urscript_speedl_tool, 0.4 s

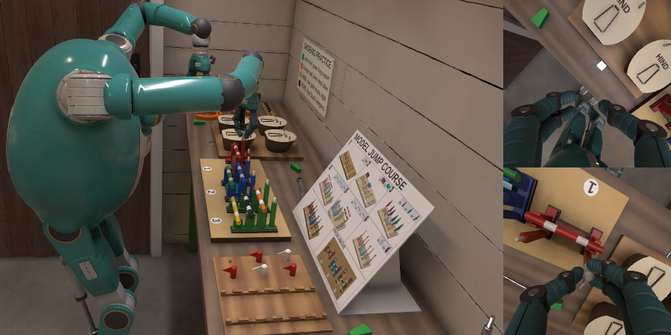R 26 554 1449, -2 100 2, -62 -3 78, 3, tips 0 -12 145, 12 7 146, -12 9 147. L -149 496 1647, 1 100 0, 80 -1 -60, 28, tips 0 23 145, 12 -22 146, -12 -22 147. Base. Camera 685, 4 42 90, 100 -9 0

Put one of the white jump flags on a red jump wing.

speedl(in_tool([-0.001, 0.000, 0.009, 0.00, 0.00, 0.00]), a=5) # right
rq_move(255) # right
set_thumb([0.000, 0.000, 0.000]) # right
set_index([0.000, 0.000, 0.000]) # right
set_middle([0.000, 0.000, 0.000]) # right
speedl(in_tool([0.000, 0.000, 0.000, 0.00, 0.00, 0.00]), a=5) # left
rq_move(198) # left
set_thumb([0.000, 0.000, 0.000]) # left
set_index([0.000, 0.000, 0.000]) # left
set_middle([0.000, 0.000, 0.000]) # left
set_base([0.000, 0.000, 0.000])
